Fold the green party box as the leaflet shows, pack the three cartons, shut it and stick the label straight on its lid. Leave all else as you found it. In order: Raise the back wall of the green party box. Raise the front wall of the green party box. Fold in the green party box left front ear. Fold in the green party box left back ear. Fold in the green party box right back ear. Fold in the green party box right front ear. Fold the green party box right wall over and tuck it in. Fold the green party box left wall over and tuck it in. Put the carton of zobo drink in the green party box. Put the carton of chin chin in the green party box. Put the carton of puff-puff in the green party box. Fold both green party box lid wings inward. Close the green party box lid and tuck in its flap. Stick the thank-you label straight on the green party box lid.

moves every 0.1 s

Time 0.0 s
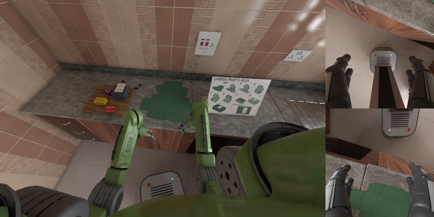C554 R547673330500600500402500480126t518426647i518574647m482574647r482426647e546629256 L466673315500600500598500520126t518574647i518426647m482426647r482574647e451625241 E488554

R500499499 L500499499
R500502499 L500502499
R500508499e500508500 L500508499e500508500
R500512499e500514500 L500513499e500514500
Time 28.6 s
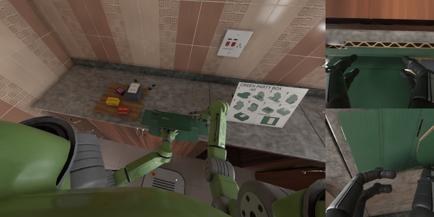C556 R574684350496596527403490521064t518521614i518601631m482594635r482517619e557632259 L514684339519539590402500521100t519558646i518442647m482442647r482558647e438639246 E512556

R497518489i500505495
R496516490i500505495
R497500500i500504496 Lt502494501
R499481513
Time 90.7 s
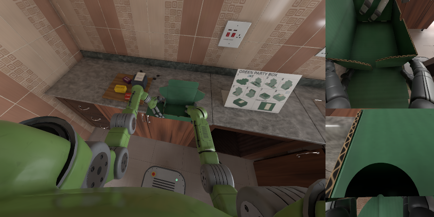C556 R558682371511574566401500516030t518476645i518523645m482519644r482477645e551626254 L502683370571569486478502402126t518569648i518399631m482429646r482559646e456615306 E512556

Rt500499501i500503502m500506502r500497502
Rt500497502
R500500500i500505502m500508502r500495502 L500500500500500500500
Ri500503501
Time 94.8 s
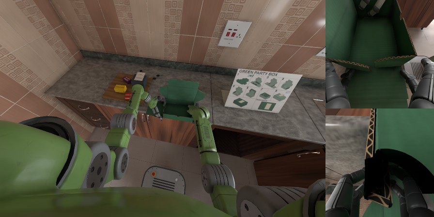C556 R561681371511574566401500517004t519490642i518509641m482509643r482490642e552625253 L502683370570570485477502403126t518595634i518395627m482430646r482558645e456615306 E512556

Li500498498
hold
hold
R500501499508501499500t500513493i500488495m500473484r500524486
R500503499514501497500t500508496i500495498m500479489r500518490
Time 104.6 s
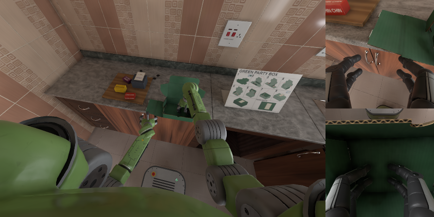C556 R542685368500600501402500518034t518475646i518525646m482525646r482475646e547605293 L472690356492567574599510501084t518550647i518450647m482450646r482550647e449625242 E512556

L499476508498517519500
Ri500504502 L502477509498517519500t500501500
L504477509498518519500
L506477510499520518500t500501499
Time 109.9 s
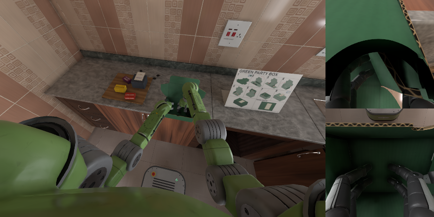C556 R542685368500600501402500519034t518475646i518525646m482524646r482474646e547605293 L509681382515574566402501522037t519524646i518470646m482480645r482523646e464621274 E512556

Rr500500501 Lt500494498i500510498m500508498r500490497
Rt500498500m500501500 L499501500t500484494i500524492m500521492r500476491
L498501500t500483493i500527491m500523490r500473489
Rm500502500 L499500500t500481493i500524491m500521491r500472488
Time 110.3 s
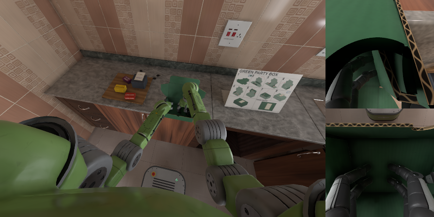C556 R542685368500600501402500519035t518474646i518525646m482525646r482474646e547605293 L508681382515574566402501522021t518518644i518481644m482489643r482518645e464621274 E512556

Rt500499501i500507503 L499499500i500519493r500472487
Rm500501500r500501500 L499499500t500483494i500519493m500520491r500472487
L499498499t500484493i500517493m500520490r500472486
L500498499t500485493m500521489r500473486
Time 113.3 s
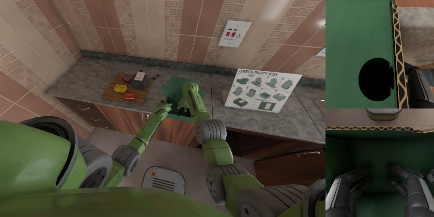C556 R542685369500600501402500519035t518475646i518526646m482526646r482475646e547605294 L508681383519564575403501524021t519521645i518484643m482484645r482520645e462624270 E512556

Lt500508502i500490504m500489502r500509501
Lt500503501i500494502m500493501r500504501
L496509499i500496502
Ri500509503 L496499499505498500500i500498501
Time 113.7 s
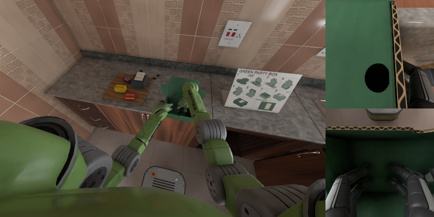C556 R542685368500600501402500519035t518475647i518526646m482526646r482475646e547605293 L507681383519564575403501524034t519526647i518476646m482475646r482526647e462624270 E512556

L496487499502498501500r500499500
L497478497495498502500i500499500
L497473495486499504500
L497474493477500505500
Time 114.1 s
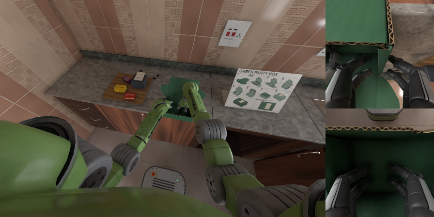C556 R542685368500600501402500519035t518475647i518526647m482526646r482475646e547605293 L506672381515573567402500522035t519526647i518475647m482475646r482526647e462620270 E512556

Rt500499500 L496476495473502504500e511475532
L494479499473504500500e509479538
L491484503476505497500e505483537
L489489504481505495500e501487532
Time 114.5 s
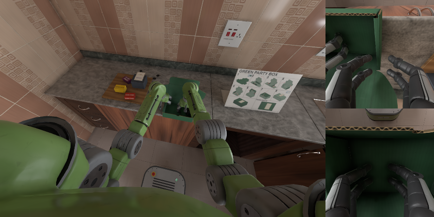C556 R542685368500600501402500519035t518475646i518526646m482526646r482475646e547605293 L503665380518591538404509525036t519526647i518474647m482475646r482525647e465612283 E512556

L488495502487504496500
Ri500508503r500500501 L489500500
L492506499
L496511499
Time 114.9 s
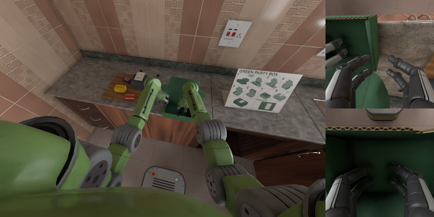C556 R542685368500600501402500519035t518474646i518525647m482526646r482475647e547605293 L500666380522593530405514527036t519526647i518474647m482475646r482525647e464610288 E512556

R499505497501501499500 L499514500
R497497499504502499500e498511489 L500515501e500502501
R494492502508503498500 L499515500e501504501
R492490505512502497500i500506501r500500499 L498514499e501505500
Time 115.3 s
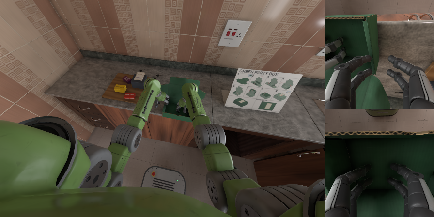C556 R540682369502600508402500521042t518474647i518533649m482526646r482475647e546608289 L500668381523592530405515527036t519526647i518474644m482475646r482525647e464610288 E512556

R489491509517502496500i500496498 L498513498e501506499
R484494514523501494500i500493497 Li500501503
R483495515523500494500 L498506498
R487496514519500496500i500496499 L498493498i500501504
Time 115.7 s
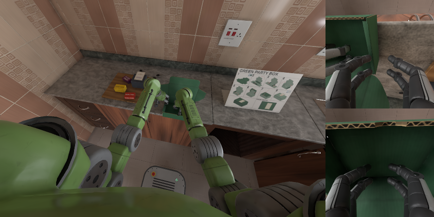C556 R535679375509593536403500522037t518474647i518527647m482526646r482475646e544615278 L500667381523593529405515527037t519526647i518473646m482475646r482525647e464610289 E512556

R494497515512500498500 L498486498
R500499517 L498483498i500502502
R504498520 L495483493i500501499
R506498523501499500500 L489483488
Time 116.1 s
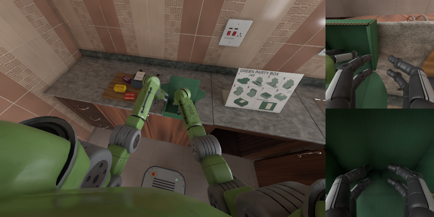C556 R535678382510590542403500522035t518474647i518525647m482526646r482475646e543616278 L498660378522593530405514527035t519526647i518475648m482475646r482525647e463608286 E512556

R506499525 L483482484497499503500
R506500526 L480482482491498508500
R506499527 L479483481487498512500
R506499528 L479484481485497514500
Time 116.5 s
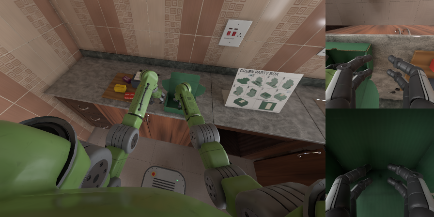C556 R538678394510590543402500522035t518474647i518525647m482526646r482475646e543611290 L489654371510598519403506523035t519526647i518475647m482475646r482525647e463603285 E512556

R504496516 L484487485487498511500
R500489494 L492493491493499506500
R497482478
R498475473500500500500
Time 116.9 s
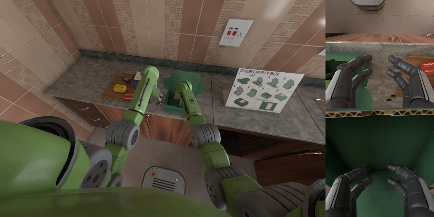C556 R537673391509590543402500522035t518474647i518525647m482526646r482475646e543610288 L486651367503599511402501521035t519526647i518475647m482475646r482525647e463599286 E512556

R500469474498500500500 L500498497
R504465473497500500500
R510467473496500501500
R519474473495500501500
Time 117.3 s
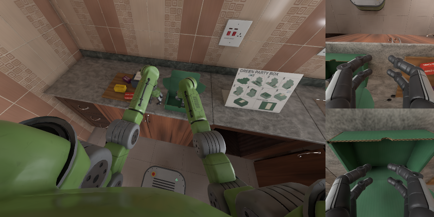C556 R540660381509591540402500521035t518474647i518525647m482526646r482475646e544609280 L486651368503599510402501521035t519526647i518475647m482475646r482525647e464599288 E512556

R530482471493500501500
R538488469492500501500
R544491468492500502500
R546493468491500502500
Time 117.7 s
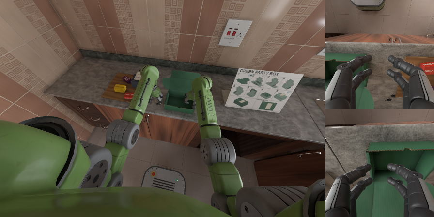C556 R555656369506595531402500521035t518474647i518525647m482526646r482475646e550607273 L486651368503599510402500521035t519526647i518475647m482475646r482525647e463599287 E512556

R546494468491500501500
R546494469491500501500
R545494468491500501500
R545494468492500502500
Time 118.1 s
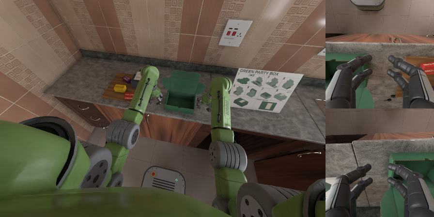C556 R573653356504598521402500521035t518474647i518525647m482526646r482475646e556605269 L486651368503599510402500521035t519526647i518475647m482475646r482525647e463599287 E512556

R546494468492500501500
R546494468491500501500
R536495475493500501500
R518497486
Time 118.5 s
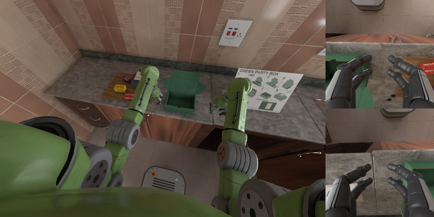C556 R589651346502599511402500521035t518474647i518525647m482526646r482475646e562603267 L486651368503599511402500521035t519526647i518475647m482475646r482525647e463599288 E512556

hold
hold
R499499499
hold
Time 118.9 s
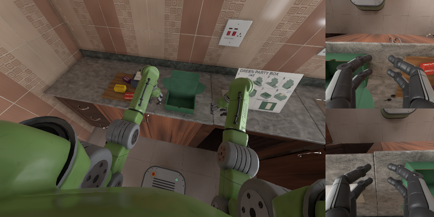C556 R590651345502599511402500521035t518474647i518525647m482526646r482475646e562602266 L486651368503599511402500521035t519526647i518475647m482475646r482525647e463599287 E512556

hold
R500499498 L500499497
R500499498
R500499498
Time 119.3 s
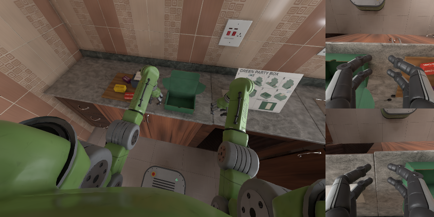C556 R590651345502599511402500521035t518474647i518525647m482526646r482475646e562602266 L486651368503599511402500521035t519526647i518475647m482475646r482525647e463600287 E512556

L499500499
hold
R502500497
R517500486e505509496 Le499500501
R534500474e509518490 Le499500501
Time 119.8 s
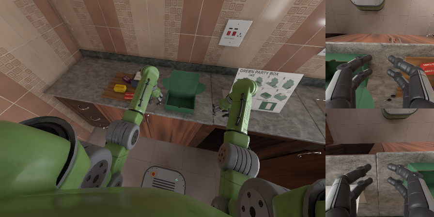C556 R594651341502599511402500521035t518474647i518525647m482526646r482475646e563603265 L486651368503599511402500521035t519526647i518475647m482475646r482525647e463600287 E512556

R543501467501501500500e512522488 Le501500501
R545501466e512515488
R544502466501500499500
R544501467
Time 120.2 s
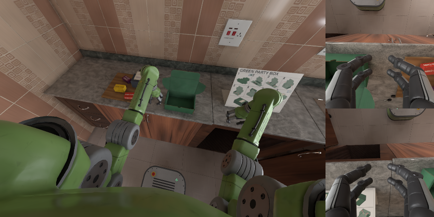C556 R612652328502599513402500521035t518474647i518525647m482526646r482475646e567610260 L485651368503599511402500521035t519526647i518475647m482475646r482525647e463600287 E512556

R543502467
R541501469
R526500479500500499500
hold
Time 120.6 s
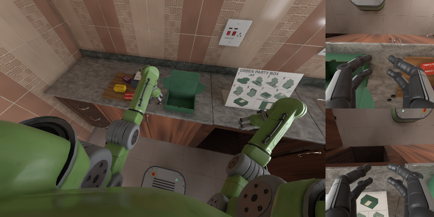C556 R626652318503599513402500521035t518474647i518525647m482526646r482475646e572610257 L485651368503599511402500521035t519526647i518475647m482475646r482525647e463600287 E512556

hold
hold
hold
hold
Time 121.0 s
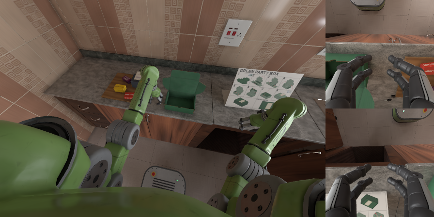C556 R626652318503599513402500521035t518474647i518525647m482526646r482475646e572611257 L486651368503599511402500521035t519526647i518475647m482475646r482525647e463600287 E512556

hold
R499500499
hold
R498499500
hold
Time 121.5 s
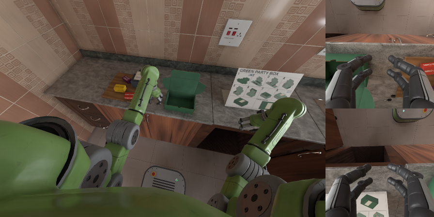C556 R626652318503599513402500521035t518474647i518525647m482526646r482475646e572611257 L485651368503599511402500521035t519526647i518475647m482475646r482525647e463600287 E512556

R499499499
B502502500
B510508500
B520516500
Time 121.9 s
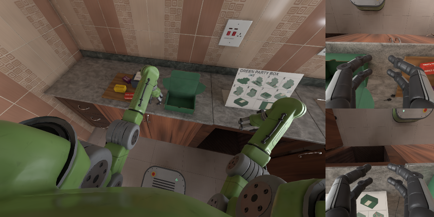C556 R625652319503599513402500521035t518474647i518525647m482526646r482475646e571611258 L485651368502599511402500521035t519526647i518475647m482475646r482525647e462600289 E512556

R497499503500500500500 B531525500
B540532500
B547538500
B550540500
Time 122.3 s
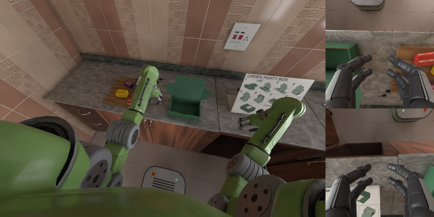C556 R625652319503599513402500521035t518474647i518525647m482526646r482475646e571611258 L485651369503599511402500521035t519526647i518475647m482475646r482525647e462600289 E512556

B551541499
B549539499
B545536500
B538531500
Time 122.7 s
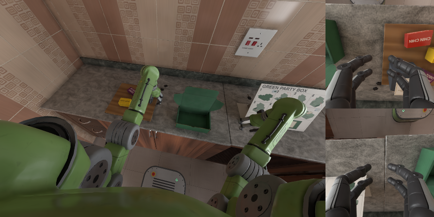C556 R626652318503599513402500521035t518474647i518525647m482526646r482475646e573610255 L486651367503599510402500521035t519526647i518475647m482475646r482525647e464599286 E512556

B530524500
B519516500
B509507500
hold
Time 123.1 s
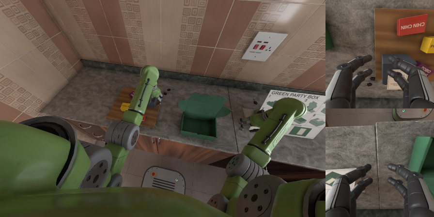C557 R626652317503599513402501521035t518474647i518525647m482526646r482475646e573610254 L486652366503599510402501521035t519526647i518475647m482475646r482525647e464599284 E512556

hold
hold
hold
hold
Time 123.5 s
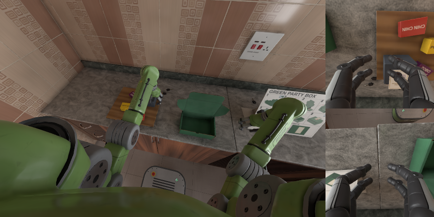C556 R625652319503599513402500521035t518474647i518525647m482526646r482475646e571611258 L485651368502599511402500521035t519526647i518475647m482475646r482525647e462600289 E512556

hold
hold
hold
hold
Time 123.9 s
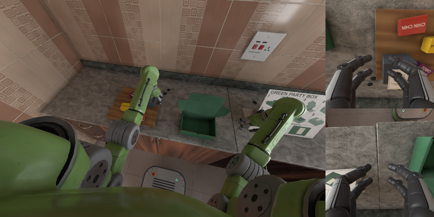C556 R626652318503599513402500521035t518474647i518525647m482526646r482475646e572610256 L486651368503599510402500521035t519526647i518475647m482475646r482525647e463600287 E512556

hold
E499496
E498487
E498481
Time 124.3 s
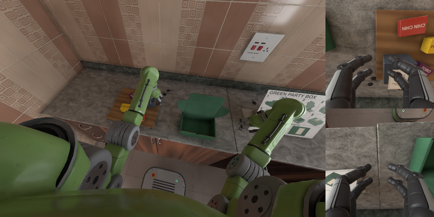C555 R625652319503599513402500521035t518474647i518525647m482526646r482475646e572611257 L485651368503599511402500521035t519526647i518475647m482475646r482525647e463600287 E512555

E498484
hold
hold
hold
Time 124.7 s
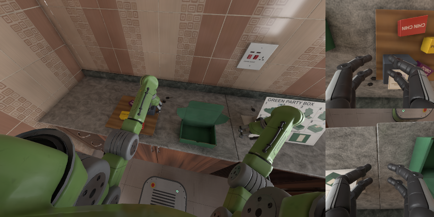C552 R625653319503599513402500520035t518474647i518525647m482526646r482475646e572612256 L484652367503599511402500520035t519526647i518475647m482475646r482525647e463601286 E512552

hold
hold
hold
L479498514501486500500t500503500i500497500m500497500r500503500
L460497529502473500500t500508500i500491500m500491500r500509500
